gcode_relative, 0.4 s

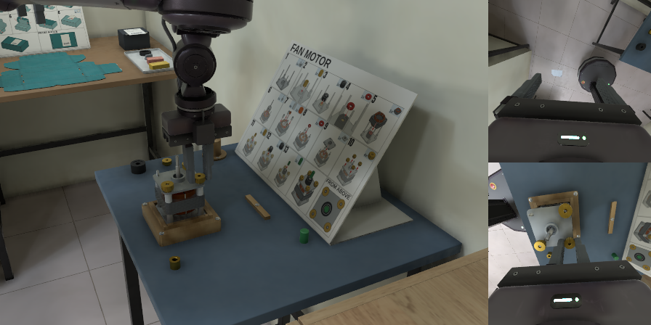R 437 -197 114, 0 0 -100, 96 -29 0, 21. L 402 425 309, 0 0 -100, 0 -100 0, 110. Base. Camera -24 -851 546, 58 67 -46, 76 -66 0

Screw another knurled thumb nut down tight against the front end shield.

T1 G91 G1 X0.5 Y-0.7 Z-0.1 A0.0 B-0.1 C-46.0 S0.0
